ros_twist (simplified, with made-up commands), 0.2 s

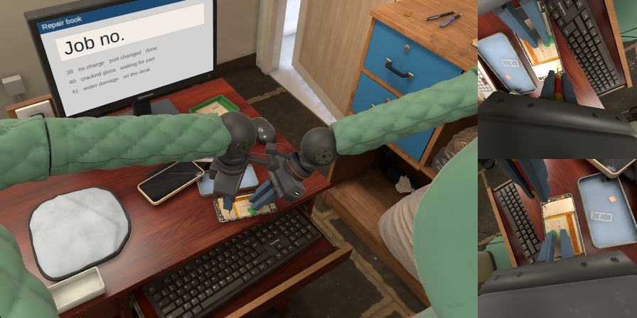R 607 -194 21, 19 65 -74, 96 -28 0, 13. L 613 -123 61, 2 1 -100, -68 73 0, 13. Base. Camera 95 211 824, 58 -40 -71, -53 -85 4

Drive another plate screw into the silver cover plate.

right_twist: {linear: {x: 0.000, y: 0.000, z: 0.000}, angular: {x: 0.00, y: 0.00, z: 0.00}}
right_gripper: {position: 0.013}
left_twist: {linear: {x: -0.002, y: 0.000, z: -0.012}, angular: {x: 0.00, y: 0.00, z: 0.00}}
left_gripper: {position: 0.000}
cmd_vel: {linear: {x: 0.000, y: 0.000}, angular: {z: 0.00}}
